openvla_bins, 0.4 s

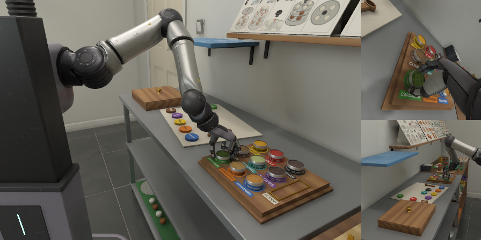R 133 109 719, 0 93 38, 100 -1 2, 42, tips 12 12 105, 20 66 106, 5 67 105, -9 36 47. Base. Camera 416, 0 -92 -38

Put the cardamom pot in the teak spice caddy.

126 111 125 128 125 127 194 128 120 128 128 136 128 128 136 128 128 127 131 128 128 128
